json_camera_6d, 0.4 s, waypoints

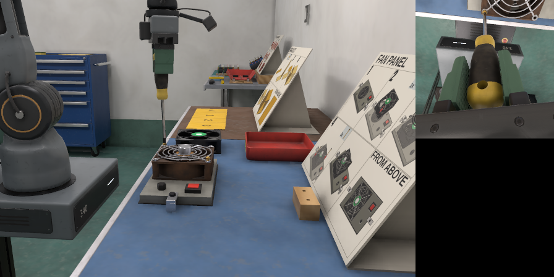R -97 -153 824, -2 97 24, 22 24 -94, 31. Base. Camera 288, 1 -97 -25
{"arm": {"position": [-0.097, -0.153, 0.824], "rotation": [0.974, -0.033, 0.224, 0.225, 0.240, -0.944], "gripper": 0.031}, "base": [0.000, 0.000, 0.000]}

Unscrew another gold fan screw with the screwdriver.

{"arm": {"position": [-0.097, -0.153, 0.823], "rotation": [0.948, -0.056, 0.314, 0.318, 0.234, -0.919], "gripper": 0.022}, "base": [0.001, 0.000, 0.000]}
